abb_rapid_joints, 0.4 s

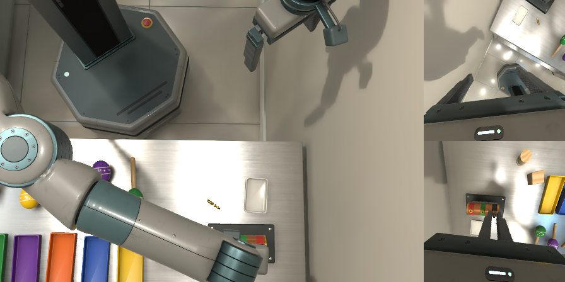R joints 86 -2 -92 29 -91 85 71, 804 -41 117, 0 0 -100, -64 -77 0, 14. L joints -39 146 33 114 124 -58 49, 544 259 280, 0 0 -100, 0 -100 0, 128. Torso joints 783. Camera 717 -18 963, -14 10 -99, 57 82 0
T_ROB_R: MoveAbsJ [85.9,-2.1,-91.8,29.4,-90.6,85.3,71.2], vmax, fine, tool0;
T_ROB_R: g_MoveTo 13.7;
T_ROB_L: MoveAbsJ [-39.0,146.5,32.7,113.7,123.9,-57.5,48.6], vmax, fine, tool0;
T_ROB_L: g_MoveTo 128.0;
Set_torso [782.6];

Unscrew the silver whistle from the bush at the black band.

T_ROB_R: MoveAbsJ [85.8,-2.3,-91.8,29.2,-90.6,85.3,127.6], vmax, fine, tool0;
